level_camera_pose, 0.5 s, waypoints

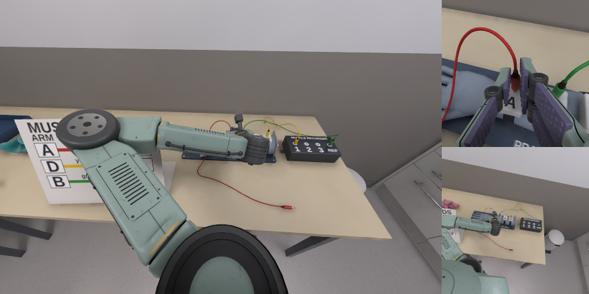R 44 419 476, -19 50 84, 97 -1 22, 11. Base. Camera 531, 0 73 68, 100 0 0
R511605369481550584597499522011 B500500500

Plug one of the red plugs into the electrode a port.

R511606369481552584597499522000
